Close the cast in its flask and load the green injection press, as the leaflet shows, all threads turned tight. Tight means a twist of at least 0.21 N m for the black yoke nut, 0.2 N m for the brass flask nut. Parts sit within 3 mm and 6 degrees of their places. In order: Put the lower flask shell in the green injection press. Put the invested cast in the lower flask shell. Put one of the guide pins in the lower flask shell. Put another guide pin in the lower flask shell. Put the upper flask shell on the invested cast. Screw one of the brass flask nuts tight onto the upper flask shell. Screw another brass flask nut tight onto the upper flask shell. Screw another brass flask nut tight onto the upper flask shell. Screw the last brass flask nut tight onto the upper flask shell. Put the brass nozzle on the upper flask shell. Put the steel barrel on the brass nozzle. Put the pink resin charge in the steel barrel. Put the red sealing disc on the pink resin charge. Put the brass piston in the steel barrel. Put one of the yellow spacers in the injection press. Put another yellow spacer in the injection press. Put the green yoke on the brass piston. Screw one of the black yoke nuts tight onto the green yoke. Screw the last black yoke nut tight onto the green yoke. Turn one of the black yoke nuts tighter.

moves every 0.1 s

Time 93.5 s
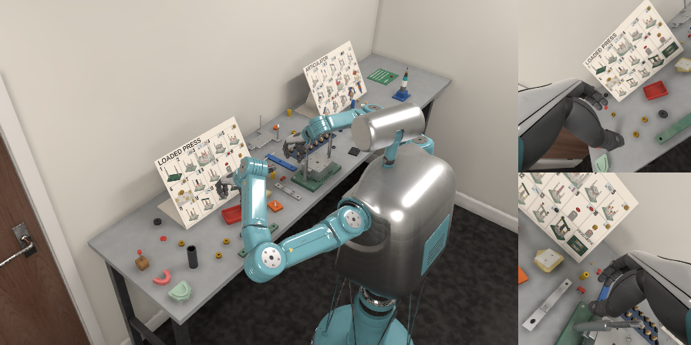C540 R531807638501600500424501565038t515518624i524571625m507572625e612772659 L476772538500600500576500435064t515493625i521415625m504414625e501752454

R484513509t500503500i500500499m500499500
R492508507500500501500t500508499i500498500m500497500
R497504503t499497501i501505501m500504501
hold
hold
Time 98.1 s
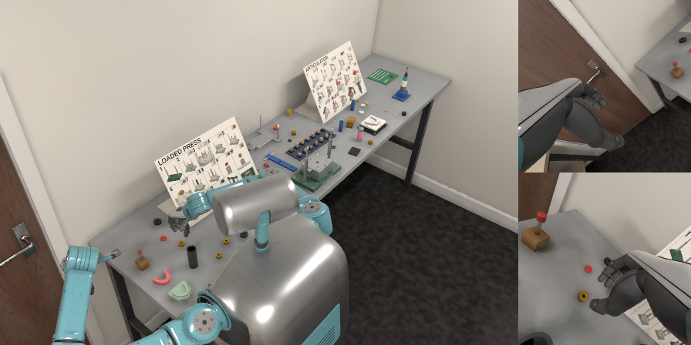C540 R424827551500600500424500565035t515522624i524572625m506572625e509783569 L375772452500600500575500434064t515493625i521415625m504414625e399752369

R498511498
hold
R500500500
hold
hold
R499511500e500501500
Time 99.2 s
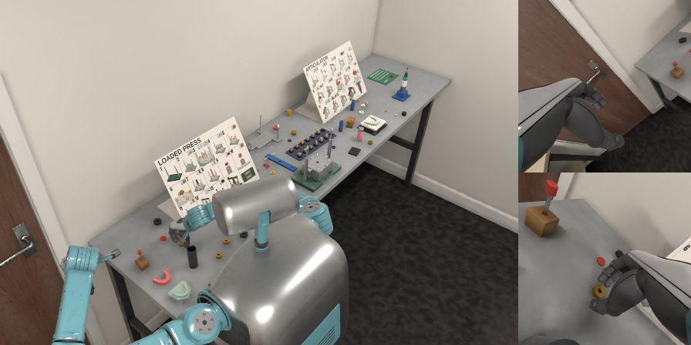C540 R423841551500600500424500565035t515522624i524572625m506572625e509788567 L375771452500600500575500434064t515493625i521415625m504414625e399752369

R500505500
hold
hold
Rt500503500i500497500m500497500
Rt500505500i500495500m500495500
Rt500505500i500495500m500495500
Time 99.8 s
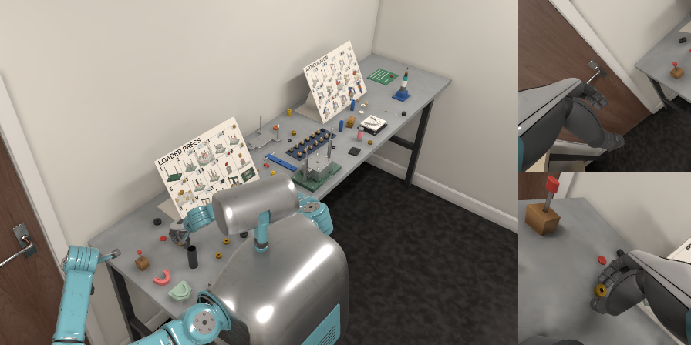C540 R424842551500600500424500565030t515524624i524569625m506570625e509789566 L375771452500600500575500434064t515493625i521415625m504414625e399752369

Rt500505500i500495500m500495500
Rt500504500i500495500m500495500
Rt500504500i500495500m500495500
Rt500504500i500495500m500495500
Rt500499500i500497500m501500500
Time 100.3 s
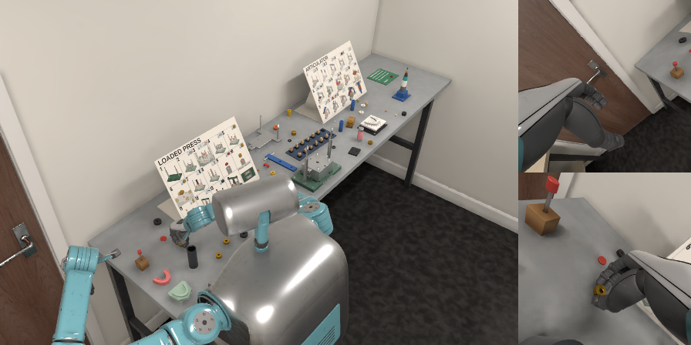C540 R423842551500600500424500565018t515529625i524562626m506563626e509789566 L375771452500600500575500434064t515493625i521415625m504414625e399752369

Rt500505498i499498499m500498499
Rt501511497i499497499m500496498
Rt501513497i499496499m500495498
Rt501509498i499497499m500496498
Ri499495498m500495498
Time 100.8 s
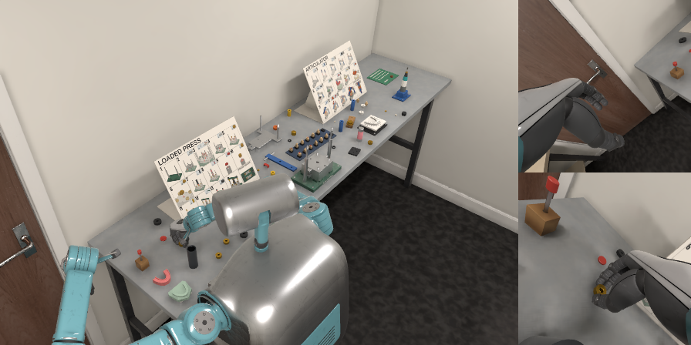C540 R424842551500600500424500565016t515531624i524562626m507563625e509789566 L375771452500600500575500434064t515493625i521415625m504414625e399752369

hold
hold
R500492500
R501483501
R505470505
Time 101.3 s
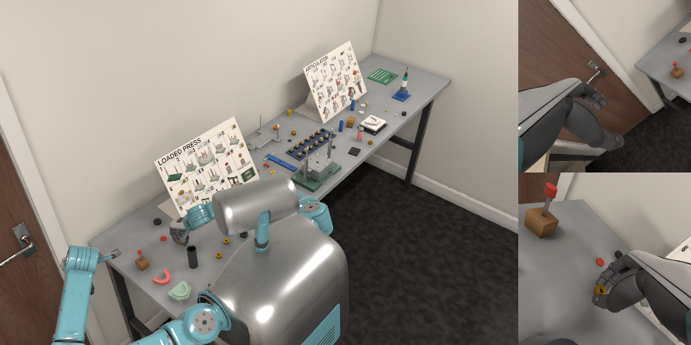C540 R424838551500600500424500565016t515531624i524561625m507563625e509788567 L375771452500600500575500434064t515493625i521415625m504414625e399752369

R511461509
R517456515e517476514
R523458520e523475515
R526461523t501510497m499494498e528477515
R528464525t501509497i500496499
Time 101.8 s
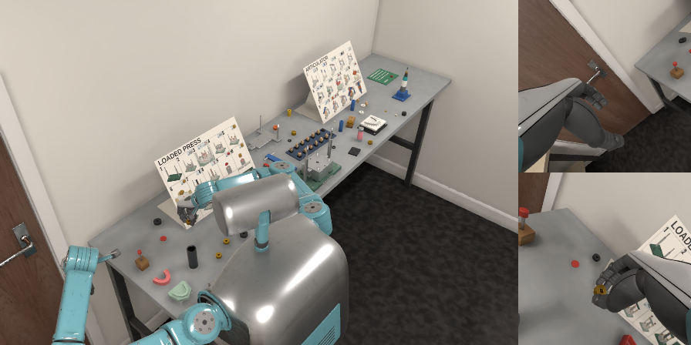C540 R433817559500600500424499565016t515531624i524561625m507563625e519777574 L375772452500600500575500434064t515493625i521415625m504414625e399752369

R530465526t501511497
R531466527t501509498m500495498
R532468528
R533471529
R534472529499501500500i499497499
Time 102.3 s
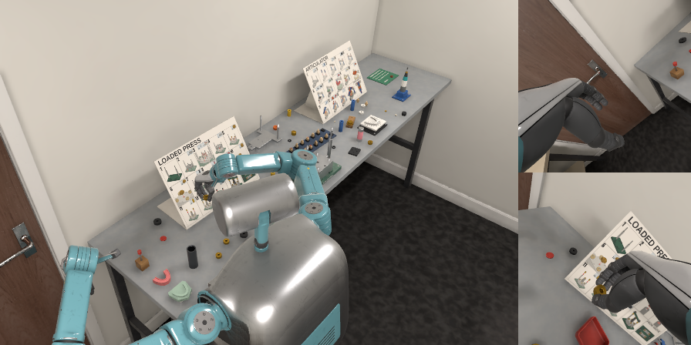C540 R450800574500600500424499565016t515531624i524561625m506562625e537768578 L375771452500600501575500434064t515493625i521415625m504414625e399752369

R535474530
R535475531e536486497
R534478531
R529486525
R522496519t501510497i499496499
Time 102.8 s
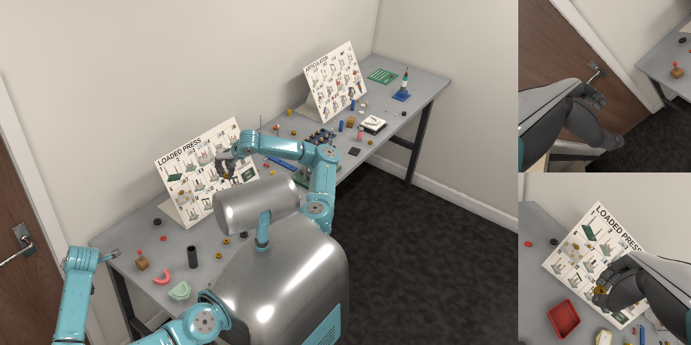C540 R467788589499600500425500566016t515531624i524562625m506562625e555763577 L375771452500600500575500434064t515493625i521415625m504414625e400751368

R512499511t501509498
hold
R500500500501500499500
hold
hold
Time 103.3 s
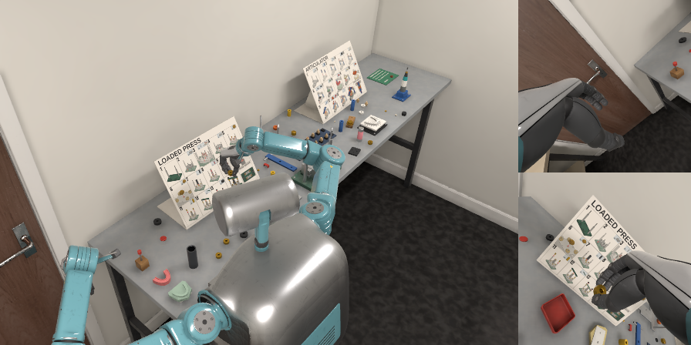C540 R470788592500600500425500566016t515531624i524562625m506562625e558763576 L375771452500600500575500434064t515493625i521415625m504414625e400751368

B500498500
B499492500
B497484500
B495475501
B494467501
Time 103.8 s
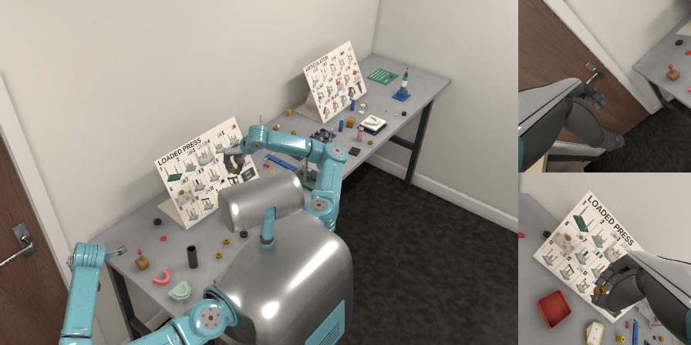C540 R475788596500600500425500566016t515531624i524562625m506562625e563763580 L379772456500600501575500434064t515493625i521415625m504414625e405751372

B493460501
B492454500
B491448501
B490443501
B489439501
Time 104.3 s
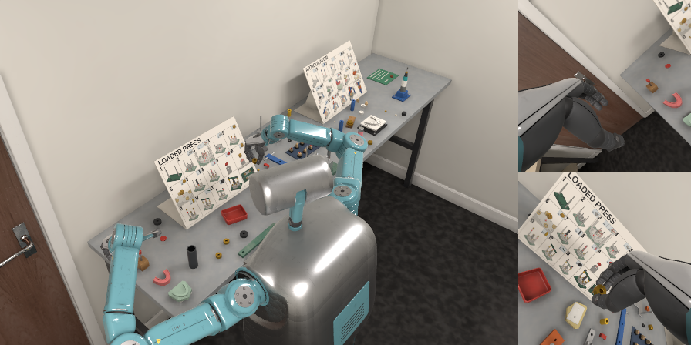C540 R495788612500600500425500566016t515531624i524562625m506562625e583763597 L401772472500600501575500434064t515493625i521415625m504414625e426751389

B489435501
B489433501
B488432501
B488432501
B488433501
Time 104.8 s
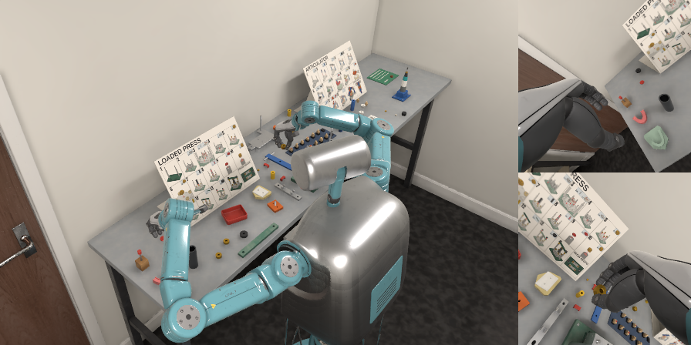C540 R524788636500600500424500565016t515531624i524562625m506562625e612763621 L430771495500600500576500435064t515493625i521415625m504414625e455751412

B489434501
R500500500 B489437501
B490442501
B491447501
B492452501
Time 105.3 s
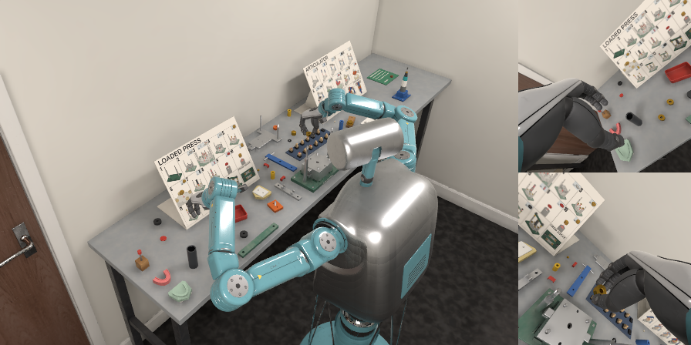C540 R550788657500600500424500565016t515531624i524562625m506562625e638763643 L457771516500600500576500435064t515493625i521415625m504414625e482751433

B493458501
B494465501
B495473500
B496481500
B498489500
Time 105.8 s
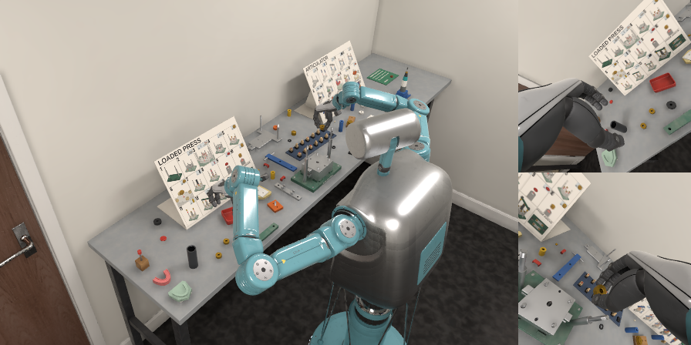C540 R564788669500600500424500565016t515531624i524562625m506562625e652763654 L471771528500600500576500435064t515493625i521415625m504414625e496751444

hold
hold
hold
hold
hold
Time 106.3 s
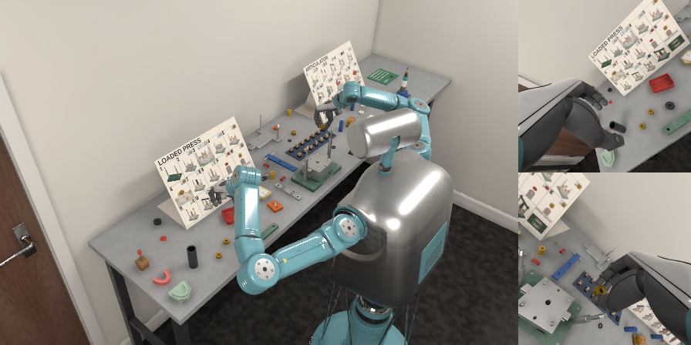C540 R565788669500600500424500565016t515531624i524562625m506562625e653763655 L471771528500600500576500435064t515493625i521415625m504414625e497751445

Rt500509497i500497499
hold
hold
hold
R499507500
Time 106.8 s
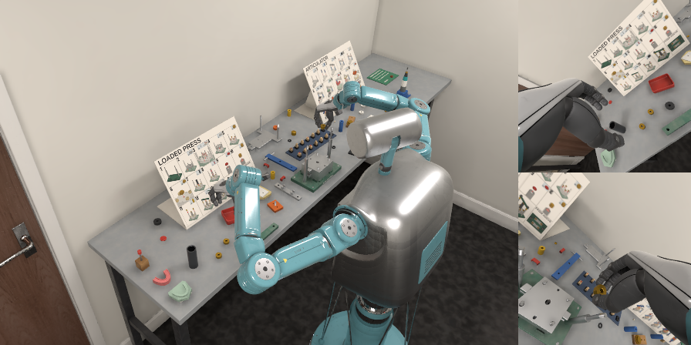C540 R565788669500600500424500565016t515531624i524562625m506563625e653763655 L471771528500600500576500435064t515493625i521415625m504414625e497751445

R498517499
R496530499
R495539499
R494545498
R495545498
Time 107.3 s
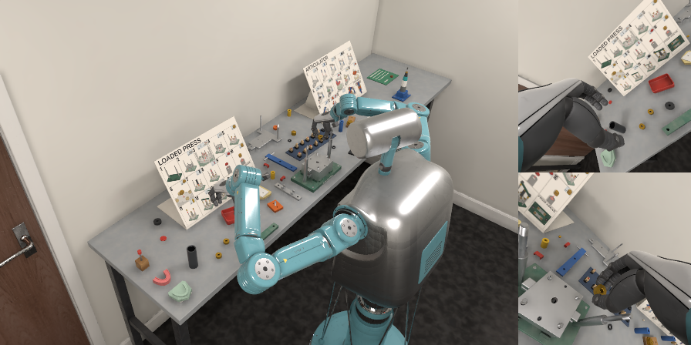C540 R563804669500600500424500565016t515531624i524562625m506563625e653768654 L471771528500600500576500435064t515493625i521415625m504414625e497751445

R496537498
R498528499
R499518500
R500512500
R500505500
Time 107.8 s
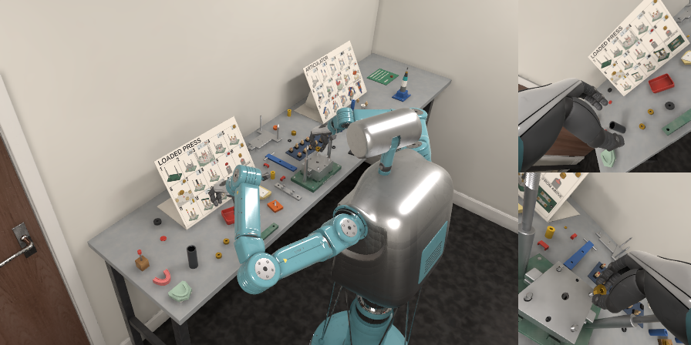C540 R561818668500600500424500565016t515531624i524562625m506563625e653773654 L471771528500600500576500435064t515493625i521415625m504414625e497751445

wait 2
R500500500
R499501500
R498503500
R499504500
R500505500
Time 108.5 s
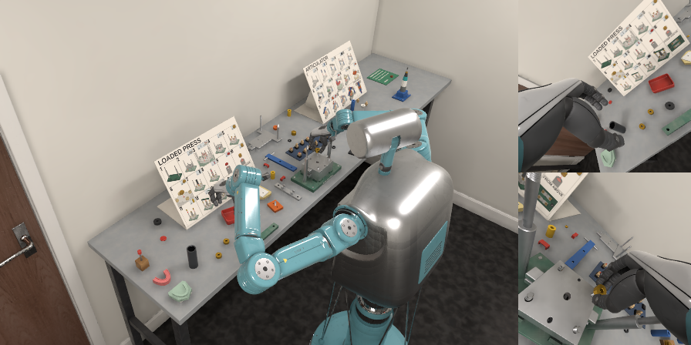C540 R561820668500600500424500565016t515531624i524562625m506563625e653773654 L471771528500600500576500435064t515493625i521415625m504414625e497751445

R500505501
R500506500
R500506500
R500505500
R500503500
